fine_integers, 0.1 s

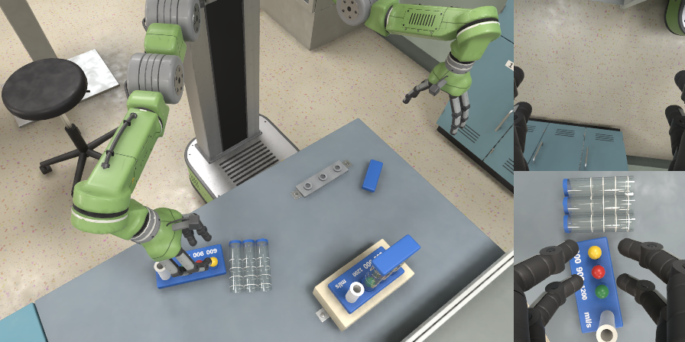R 552 -476 130, 22 42 -88, 84 -54 -4, 34, tips 19 -25 146, 18 24 147, -18 24 147, -18 -24 147. L 574 239 97, 3 -2 -100, -100 -7 -3, 126, tips 18 74 147, 18 -74 147, -18 -74 147, -18 74 147. Camera 863 -557 867, -45 33 -83, 59 81 0
55193,-47597,12983,-24716,-13421,-5890,3369,1855,-2529,14644,1842,2440,14656,-1842,2412,14662,-1842,-2403,14699,57368,23894,9698,-22907,21447,-584,12610,1842,7401,14657,1842,-7408,14653,-1842,-7408,14653,-1842,7409,14653

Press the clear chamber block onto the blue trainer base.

56052,-46978,12389,-26064,-11498,-5486,6581,1855,-4334,14644,1842,4346,14656,-1842,4320,14663,-1842,-4311,14699,57342,23883,9714,-22914,21453,-599,12610,1842,7401,14657,1842,-7408,14653,-1842,-7408,14653,-1842,7409,14653
